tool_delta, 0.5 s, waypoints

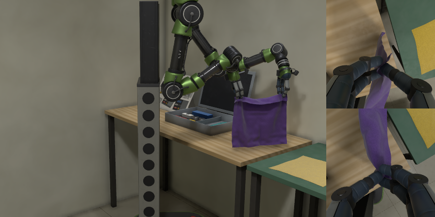R 394 414 2078, 29 96 -1, 19 -6 -98, 0, tips 0 -5 144, 12 6 146, -12 3 145. L 639 415 2127, 0 100 0, 21 0 -98, 0, tips 0 7 144, 12 -5 146, -12 -4 146. Base. Camera 712, 0 23 97, 100 0 0

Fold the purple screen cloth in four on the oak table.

R500500500t500525485i500479489m500482490 L500500500t500476485i500520490m500519489 B500500500
